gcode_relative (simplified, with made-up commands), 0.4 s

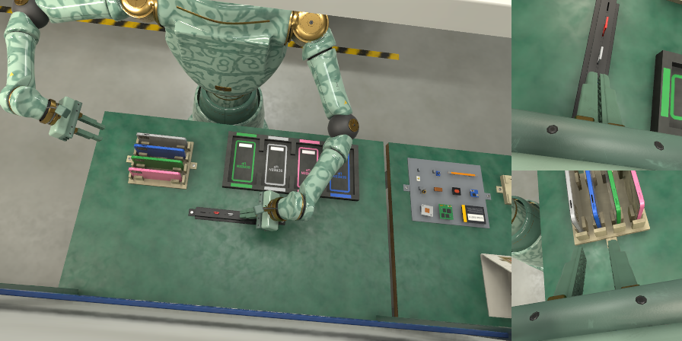R 440 -330 147, -3 71 -71, 100 4 0, 28. L 604 134 48, 3 -69 -73, -100 -4 0, 1. Base. Camera 862 115 1131, -35 3 -94, -12 99 8

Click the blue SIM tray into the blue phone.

T2 G91 G1 X-4.3 Y-6.5 Z61.3 A0.0 B0.0 C0.0 S0.0
